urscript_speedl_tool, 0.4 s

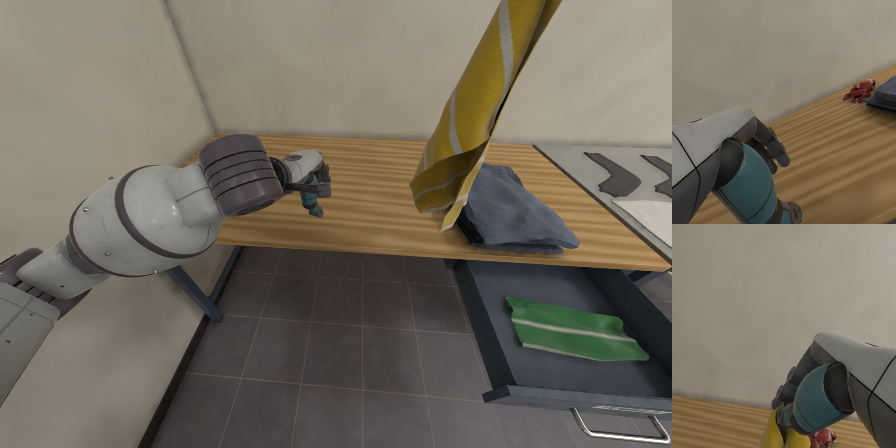R 229 -86 374, -39 78 48, 23 -42 88, 0, tips 19 48 154, 30 60 154, 6 63 154. L -37 327 415, 22 93 29, -10 31 -94, 50, tips 21 -22 153, 30 -93 155, 6 -93 155. Base. Head 5 45. Camera 1328, 0 71 71, 100 0 0

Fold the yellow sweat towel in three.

speedl(in_tool([0.000, 0.000, 0.000, 0.00, 0.00, 0.00]), a=5) # right
rq_move(255) # right
set_thumb([0.000, 0.000, 0.000]) # right
set_index([0.000, 0.000, 0.000]) # right
set_middle([0.000, 0.000, 0.000]) # right
speedl(in_tool([0.102, -0.009, 0.035, -0.05, 0.55, -0.25]), a=5) # left
rq_move(147) # left
set_thumb([0.000, 0.000, 0.000]) # left
set_index([0.000, 0.000, 0.000]) # left
set_middle([0.000, 0.000, 0.000]) # left
set_base([0.000, 0.000, 0.000])
set_head([0.00, 0.00])
